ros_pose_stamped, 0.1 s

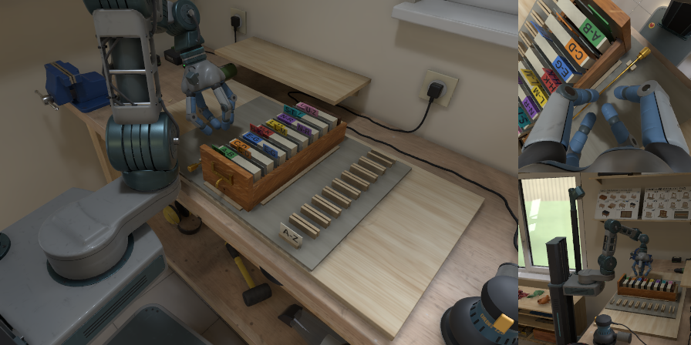R 472 20 107, -7 -42 -90, 14 89 -43, 13, tips 0 -26 157, 36 0 157, 0 6 155, -36 0 157. Base. Camera -105 -494 604, 63 42 -65, 57 -82 2
pose: {position: {x: 0.4721, y: 0.0196, z: 0.1074}, orientation: {x: -0.077, y: -0.973, z: 0.218, w: 0.017}}
gripper: {position: 0.0132}
thumb: {thumb_x: 0.0000, thumb_y: -0.0263, thumb_z: 0.1574}
index: {index_x: 0.0361, index_y: 0.0000, index_z: 0.1572}
middle: {middle_x: 0.0000, middle_y: 0.0059, middle_z: 0.1550}
ring: {ring_x: -0.0359, ring_y: 0.0000, ring_z: 0.1569}
base: {forward: 0.0000, left: 0.0000, turn_left: 0.000}

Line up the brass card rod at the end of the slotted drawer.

pose: {position: {x: 0.4723, y: 0.0191, z: 0.1065}, orientation: {x: -0.077, y: -0.973, z: 0.216, w: 0.019}}
gripper: {position: 0.0129}
thumb: {thumb_x: 0.0000, thumb_y: -0.0267, thumb_z: 0.1573}
index: {index_x: 0.0364, index_y: 0.0000, index_z: 0.1576}
middle: {middle_x: 0.0000, middle_y: 0.0058, middle_z: 0.1551}
ring: {ring_x: -0.0362, ring_y: 0.0000, ring_z: 0.1572}
